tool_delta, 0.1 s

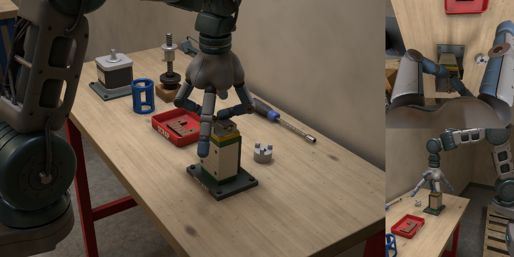R 39 459 820, 0 100 0, 98 0 -21, 9, tips 0 -14 128, 119 0 143, 0 14 127, -117 0 144. Camera 1396, 0 50 87, 100 1 0

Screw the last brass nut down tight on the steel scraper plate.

R500500500500500448492t500505500i506500495m500496501r493500494
